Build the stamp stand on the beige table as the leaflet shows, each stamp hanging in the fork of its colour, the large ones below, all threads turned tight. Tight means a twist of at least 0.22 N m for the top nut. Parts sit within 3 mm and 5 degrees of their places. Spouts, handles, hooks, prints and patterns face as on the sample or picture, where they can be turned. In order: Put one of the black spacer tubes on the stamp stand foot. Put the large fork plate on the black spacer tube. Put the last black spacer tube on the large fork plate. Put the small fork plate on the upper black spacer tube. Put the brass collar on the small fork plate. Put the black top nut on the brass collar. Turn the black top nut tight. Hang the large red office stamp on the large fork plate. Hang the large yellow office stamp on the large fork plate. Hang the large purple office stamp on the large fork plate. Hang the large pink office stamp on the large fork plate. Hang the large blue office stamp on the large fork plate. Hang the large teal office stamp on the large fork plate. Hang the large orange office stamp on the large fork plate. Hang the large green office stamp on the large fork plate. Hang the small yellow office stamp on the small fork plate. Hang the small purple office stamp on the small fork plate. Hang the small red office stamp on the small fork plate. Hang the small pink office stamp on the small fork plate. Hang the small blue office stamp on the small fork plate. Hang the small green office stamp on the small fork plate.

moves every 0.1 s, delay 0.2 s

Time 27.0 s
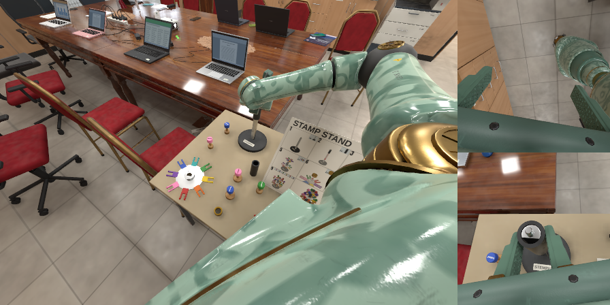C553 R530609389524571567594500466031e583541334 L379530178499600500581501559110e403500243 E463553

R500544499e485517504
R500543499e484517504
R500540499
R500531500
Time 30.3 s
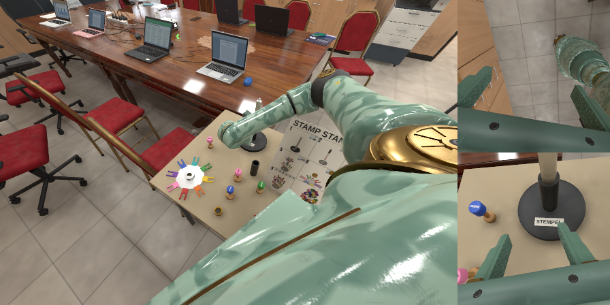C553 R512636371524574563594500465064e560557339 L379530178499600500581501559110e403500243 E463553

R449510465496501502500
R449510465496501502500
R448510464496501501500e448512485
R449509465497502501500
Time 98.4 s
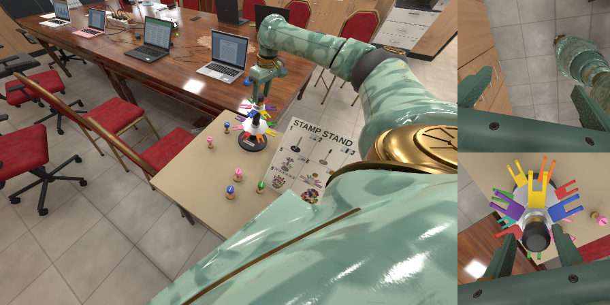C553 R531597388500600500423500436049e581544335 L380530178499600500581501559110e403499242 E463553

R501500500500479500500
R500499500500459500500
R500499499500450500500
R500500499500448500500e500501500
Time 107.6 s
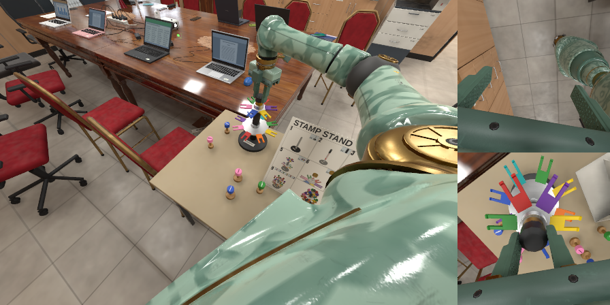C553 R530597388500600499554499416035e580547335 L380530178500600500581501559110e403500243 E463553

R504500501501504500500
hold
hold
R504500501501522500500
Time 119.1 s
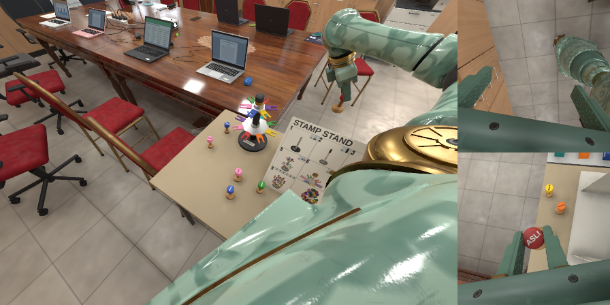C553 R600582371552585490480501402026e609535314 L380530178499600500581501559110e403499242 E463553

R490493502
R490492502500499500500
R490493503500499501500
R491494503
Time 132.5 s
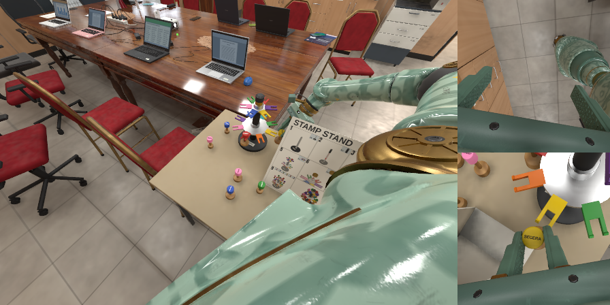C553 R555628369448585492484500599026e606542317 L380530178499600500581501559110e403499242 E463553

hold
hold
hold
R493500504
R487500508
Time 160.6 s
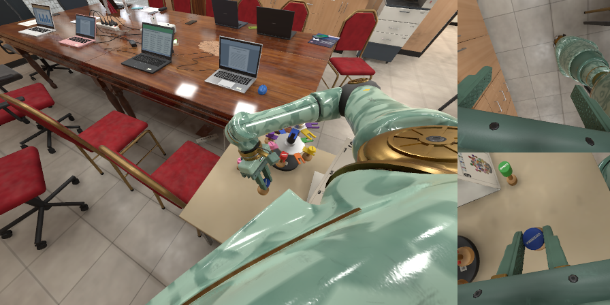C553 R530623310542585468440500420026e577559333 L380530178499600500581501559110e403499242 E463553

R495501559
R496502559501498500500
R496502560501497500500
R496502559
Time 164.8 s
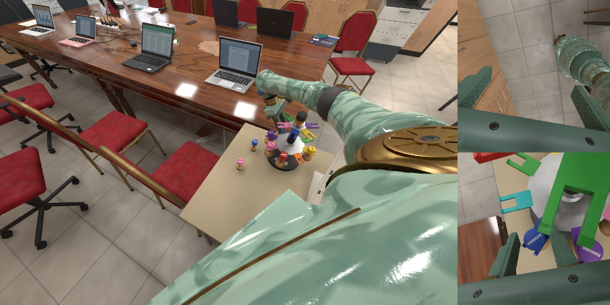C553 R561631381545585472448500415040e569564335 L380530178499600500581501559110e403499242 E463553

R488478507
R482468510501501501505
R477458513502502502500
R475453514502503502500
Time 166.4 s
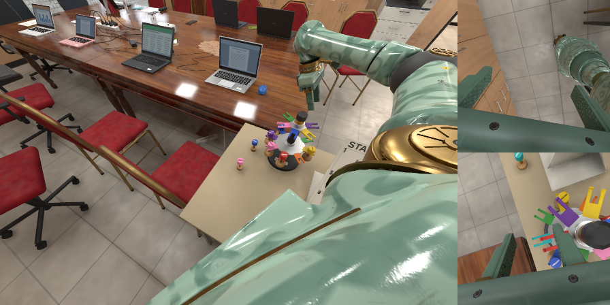C553 R583595373537590475442501418051e598540324 L380530178499600500581501559110e403499242 E463553

R557494474501501500500
R553500474501501501500
R548508476501501502500e519492467
R539523479501502502500e513500476
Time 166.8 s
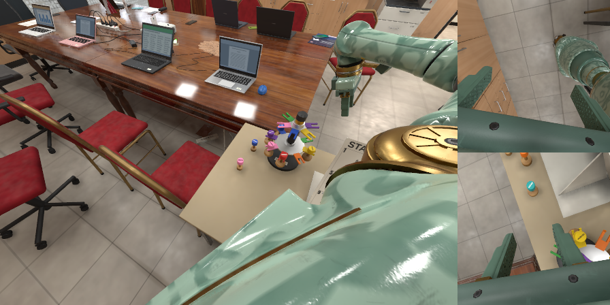C553 R607592362536590475440501420051e613534308 L380530178499600500581501559110e403499242 E463553

R527540483501503502500e507504487
R519552485502503502500e503504495
R516557485502503503500e501506499
R515557485502503503500e499508503
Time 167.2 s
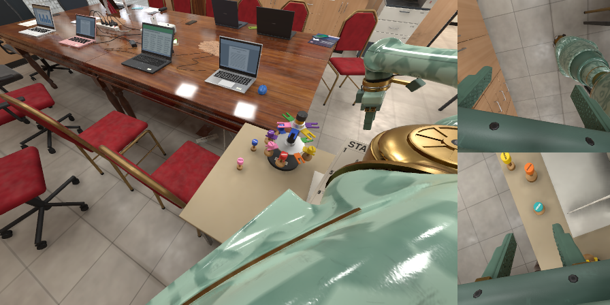C553 R624602353532591475438500422051e618532298 L380530178499600500581501559110e403499243 E463553

R514555487503503503500e497509507
R511546490503503502500
R508532493502502502500
R504517496
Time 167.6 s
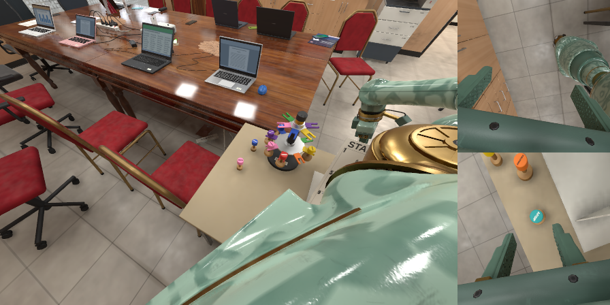C553 R631627347527593476434500425051e618535299 L380530178500600500581501559110e403499242 E463553

hold
R500500499
hold
hold
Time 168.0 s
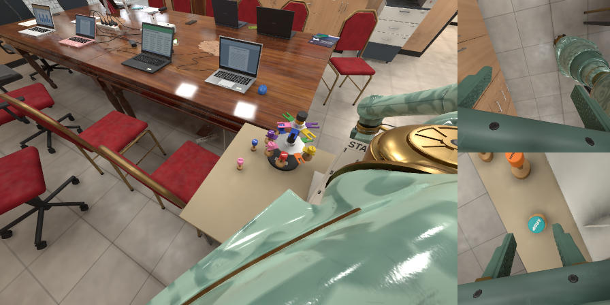C553 R633636345525594477433500426051e616537302 L380530178499600500581501559110e403499242 E463553

hold
hold
R499500500
hold
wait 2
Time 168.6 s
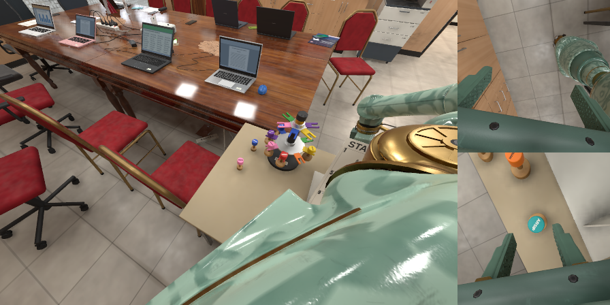C553 R633636345525594477433500426051e616537302 L380530178499600500581501559110e403499242 E463553

R501507498
R502514496
R504521494
R504524493
R504518495
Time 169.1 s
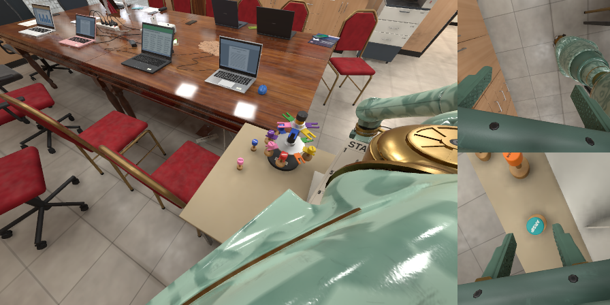C553 R633639344525594477433500426051e616538303 L380530178499600500581501559110e403499242 E463553

R503510497
hold
R500501499
hold
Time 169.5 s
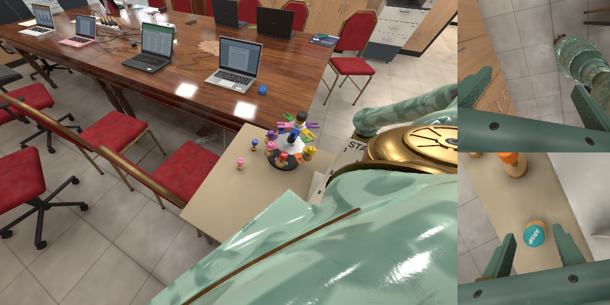C553 R635647342525594477433500426051e613540307 L380530178499600500581501559110e403499242 E463553

R500500500500500500465
hold
hold
hold
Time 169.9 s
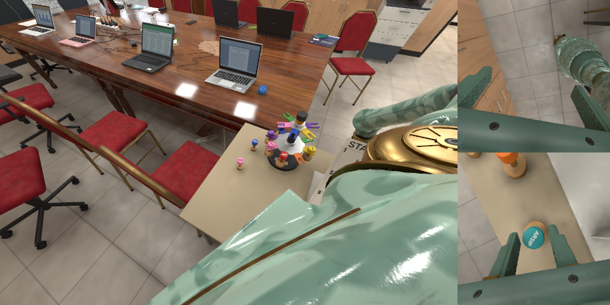C553 R635647342525594477433500426027e613540308 L380530178499600500581501559110e403499242 E463553

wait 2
R500495500
R500489500
R498478500500501500500
R495468502500503500500
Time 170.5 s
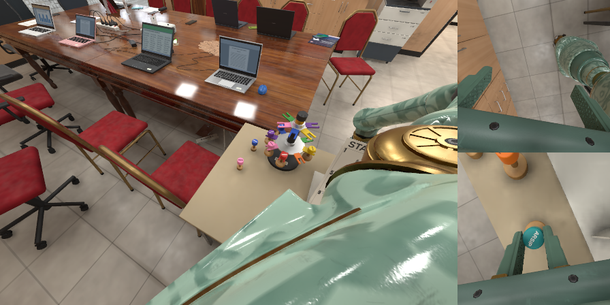C553 R635646342525594477433500426026e613540307 L380530178499600500581501559110e403499242 E463553

R488461507500507500500
R479459513500513500500
R471462521500520500500
R467466527500527500500
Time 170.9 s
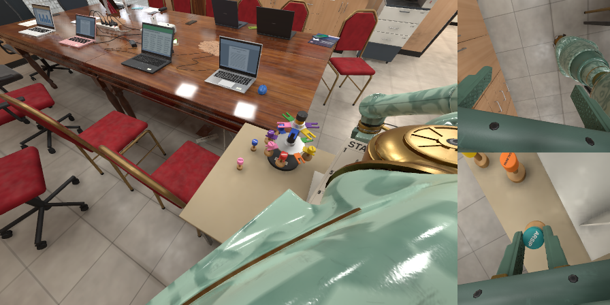C553 R631632344524594476428500431026e617536300 L380530178499600500581501559110e403499243 E463553

R465471532499532500500
R465477533499534501500
R465489533500535501500
R465501532500535500500
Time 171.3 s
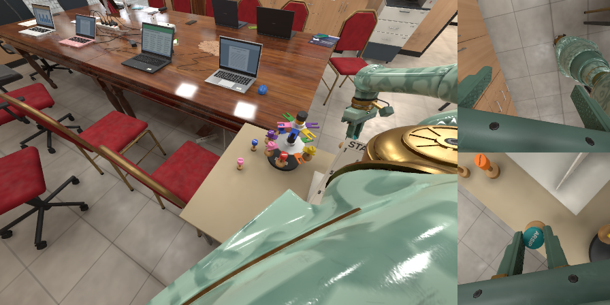C553 R618618356512594468406500465026e614536305 L380530178499600500581501559110e403499242 E463553

R465511532500535500500
R465517531501536500500
R465519531501535500500
R463518531501534500500
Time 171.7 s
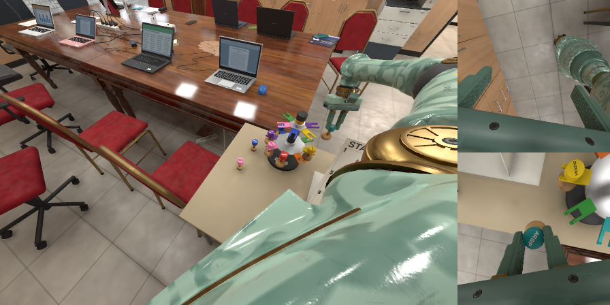C553 R603619369494594465401500516026e604541318 L380530178499600500581501559110e403499242 E463553

R460514530501531500500
R459510528501527500500
R467506521501520500500
R478503513501513500500
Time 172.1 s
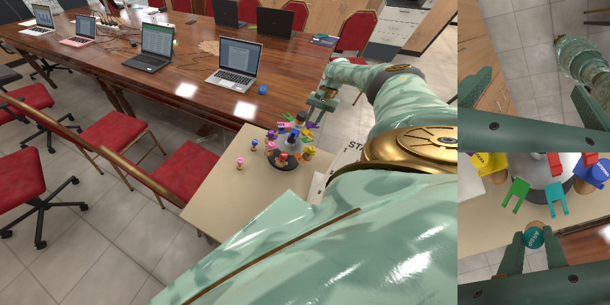C553 R587626382479594472420500560026e590549328 L380530178499600500581501559110e403499242 E463553

R490501506500506500500
R497500502500502500500
hold
hold
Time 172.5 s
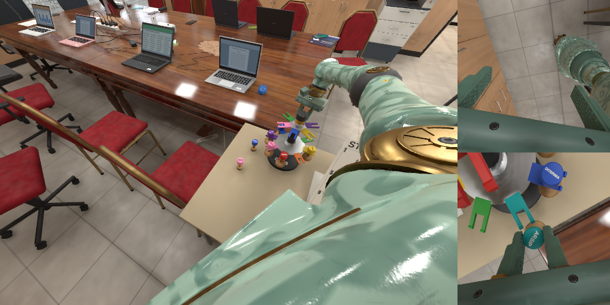C553 R578628387475594476431500572026e584552332 L380530178499600500581501559110e403499242 E463553

hold
hold
R501499499
hold
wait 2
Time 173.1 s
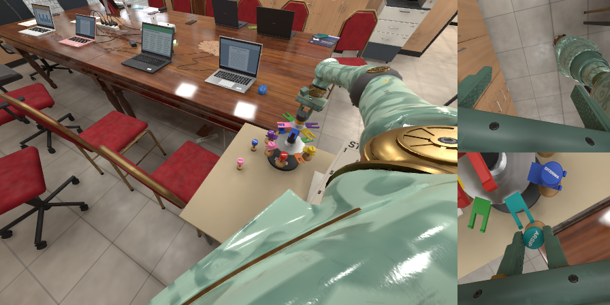C553 R579628387475594476431500572026e584552332 L380530178499600500581501559110e403499242 E463553

R501500495
R500500491
R498500488
R495500487
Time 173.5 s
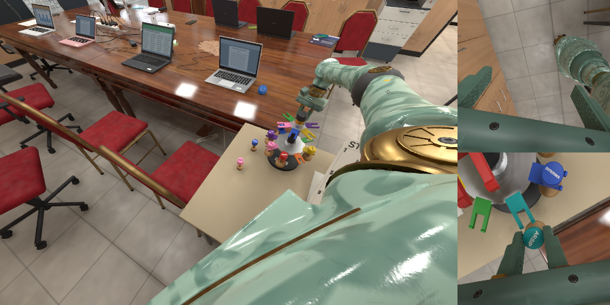C553 R579628386475594476431500572026e585552331 L380530178499600500581501559110e403499242 E463553

R493500487
R494501488
R496502491
R497502493
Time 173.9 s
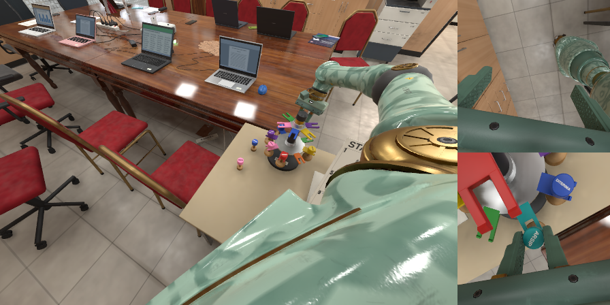C553 R577628381475594477431500572026e593548327 L380530178499600500581501559110e403499242 E463553

R499503496
R500504498
R501503499
hold
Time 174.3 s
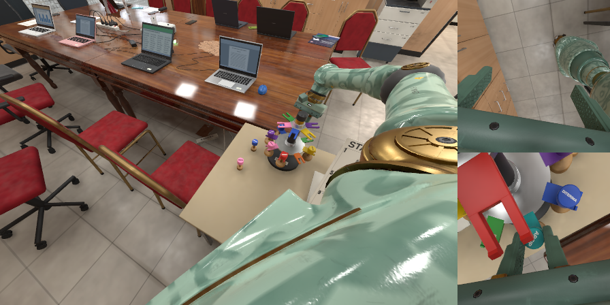C553 R575629379475594476431500572026e595547325 L380530178499600500581501559110e403499242 E463553

hold
R501500500500500500514
hold
hold
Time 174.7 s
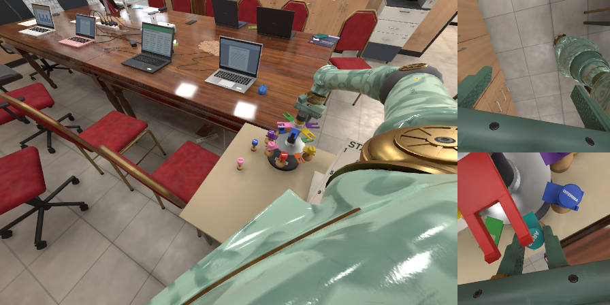C553 R575630379475594476431500572026e595548326 L380530178499600500581501559110e403499242 E463553

hold
hold
R501496500
R503491501
R509484502
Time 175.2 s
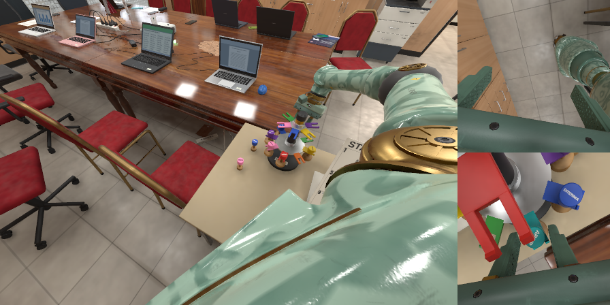C553 R576630379475594476431500572040e595548326 L380530178499600500581501559110e403499242 E463553

R516480500
R528484491
R538491479
R540496466
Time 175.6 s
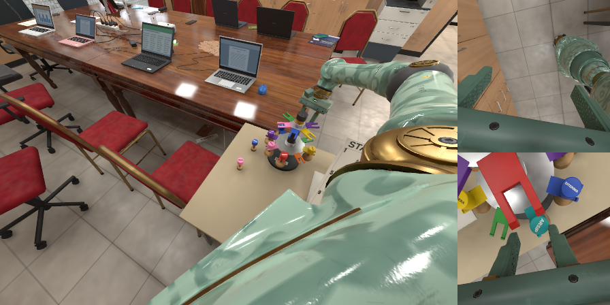C553 R581623379475594477431500572040e597546324 L380530178499600500581501559110e403499242 E463553

R534498459
R522499463
R512499473
R505499485
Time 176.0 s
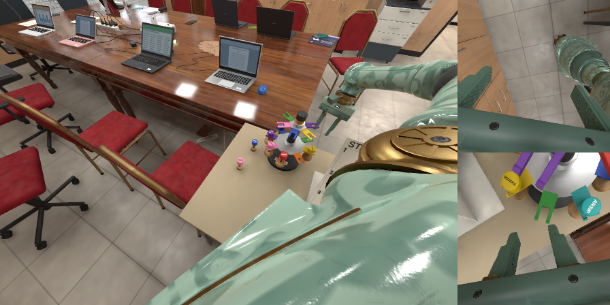C553 R596622365475594477431500572040e608539314 L380530178499600500581501559110e403499242 E463553

hold
hold
hold
hold
hold
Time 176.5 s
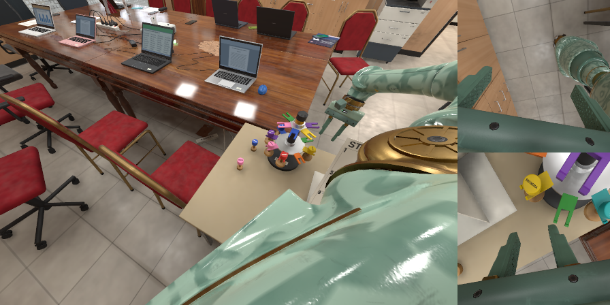C553 R598622359475594476431500572040e613535308 L380530178499600500581501559110e403499242 E463553

R499500500
R499500501
hold
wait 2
B498499500
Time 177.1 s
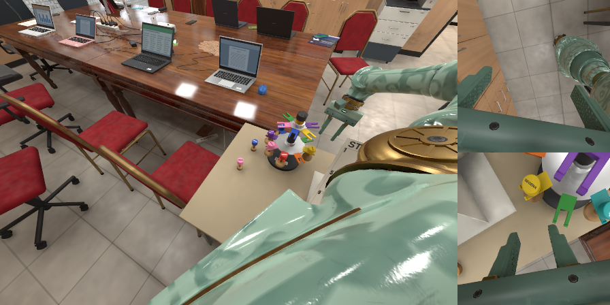C553 R598622360475594476431500572040e612536308 L380530178499600500581501559110e403499242 E463553

B492496498
R501500499 B484492496
B476488494
B469484493
B463481491
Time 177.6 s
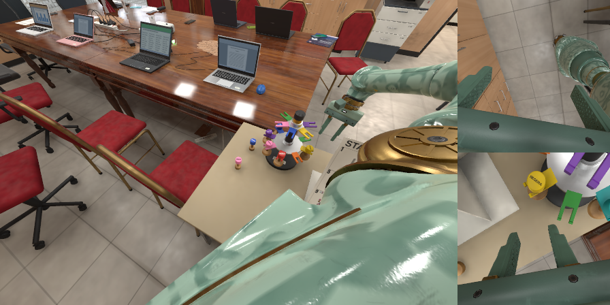C553 R598622359475594476431500572040e613536308 L380530178500600499581500559110e404499242 E463553

B459479490
B458478490
B458478490
B459479490
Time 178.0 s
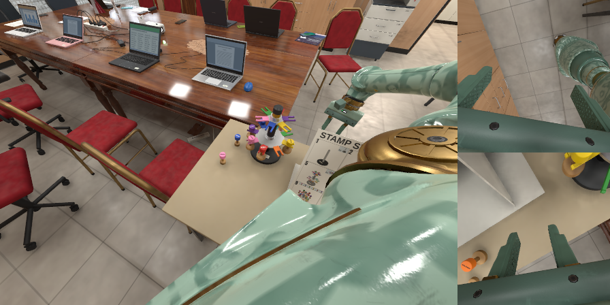C553 R598622359475594476431500572040e613536308 L380530178500600500581501559110e403499242 E463553

B462481490
B467483492
B474486494
B482490496
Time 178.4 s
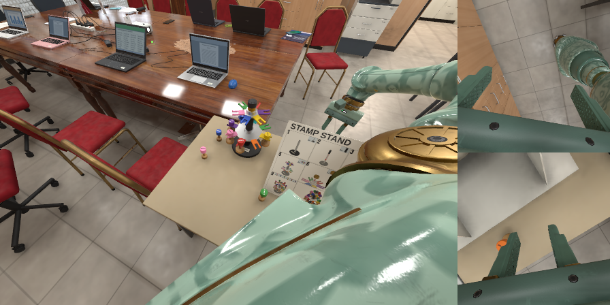C553 R598622360475594476431500572040e612536308 L380530178499600500581501559110e403499242 E463553

B490495497
hold
hold
hold
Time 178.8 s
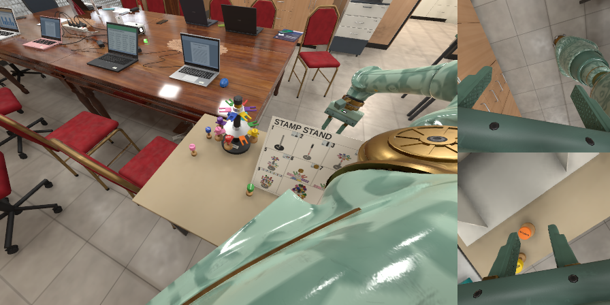C553 R597622360475594476431500572040e612536309 L380529178499600500581501559110e402499242 E463553

hold
hold
hold
hold
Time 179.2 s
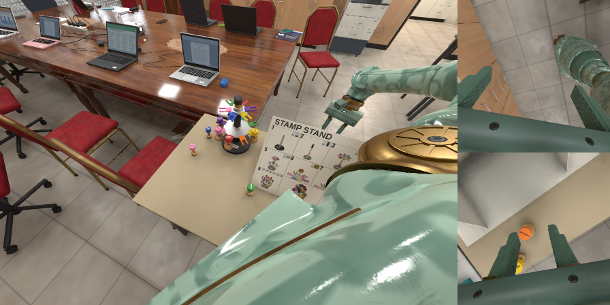C553 R598622360475594476431500572040e612536308 L380530178499600500581501559110e403499242 E463553

hold
R500502498500495500500
R498506495500484499500
R497512492499470499500
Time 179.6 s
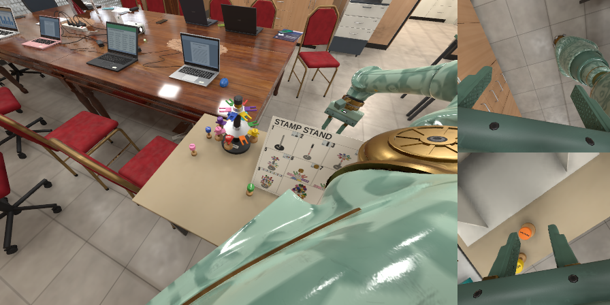C553 R598622360475594476431500572040e612536308 L380530178499600500581501559110e403499242 E463553

R496515491497456499500
R498515493495444498500
R499511498494437498500
R501506505492436498500e483511519
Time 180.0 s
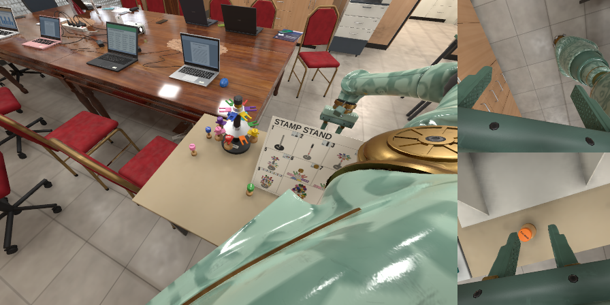C553 R597626357487594467408501539040e610538312 L380530178499600500581501559110e403499242 E463553

R502500511490440497500e482506520
R502495515490448496500e483503517
R501493515491461496500e486501513
R501495509494476497500
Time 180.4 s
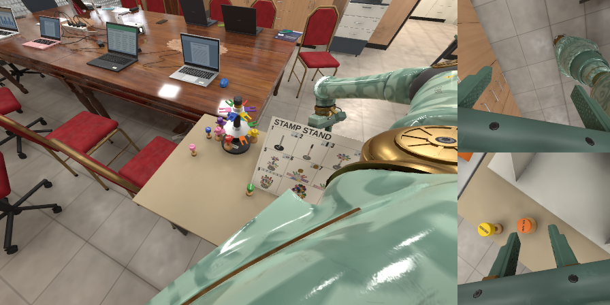C553 R597630358524589462413503451040e602543320 L379530178499600500581501559110e403499243 E463553

R501498504498490499500
hold
R500500500
hold
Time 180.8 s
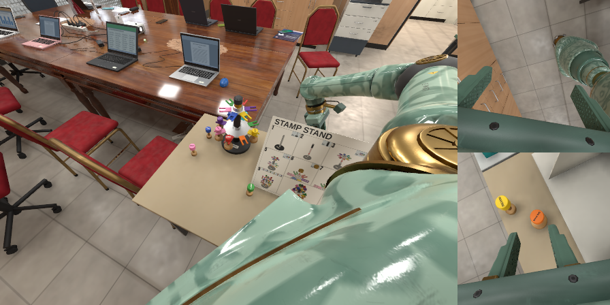C553 R597627363542585468439500421040e599543323 L380530178499600500581501559110e403499242 E463553

R500500499500501500505
R501503498
R503508496500500500506
R505515493
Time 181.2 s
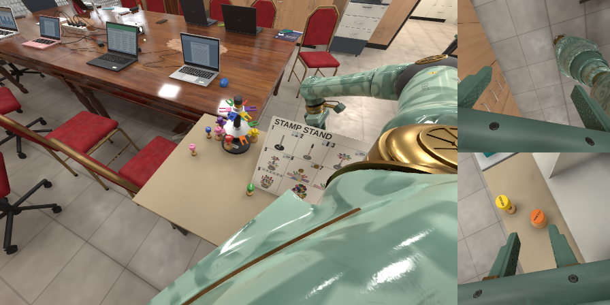C553 R597628363542585468439500421044e599543323 L380530178499600500581501559110e403499242 E463553

R506521491
R508524490
R510526490
R511525490
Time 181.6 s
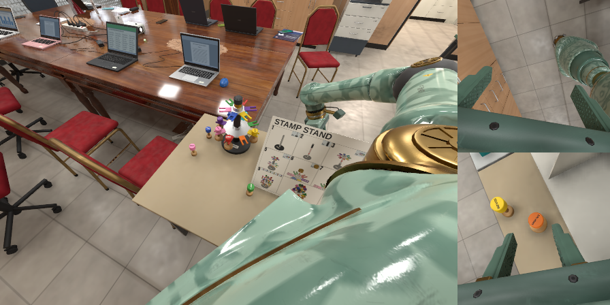C553 R599634360542585467439500421050e598544323 L380530178499600500581501559110e403499242 E463553

R511522491
R508515494
R504508497
R502503498
